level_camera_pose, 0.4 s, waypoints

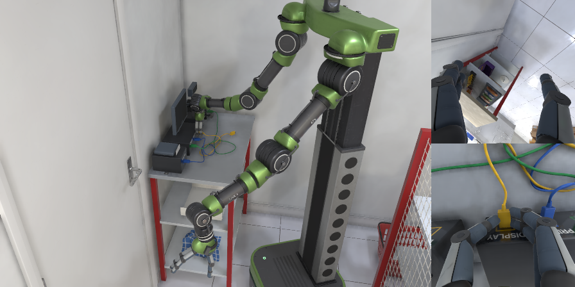R -95 1202 2083, 1 100 -5, -17 -4 -98, 14, tips 0 -13 143, 12 18 146, -12 17 146. L -88 1164 993, -40 88 -26, 88 45 18, 126, tips 0 75 145, 12 -74 147, -12 -74 147. Base. Camera 2116, 0 53 85, 100 0 0
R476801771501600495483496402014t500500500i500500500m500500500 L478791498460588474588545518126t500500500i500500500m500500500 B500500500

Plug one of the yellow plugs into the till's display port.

R476801771501600495483496402000t500537474i500466482m500467483 L477791499460588473588545518126 B501500501
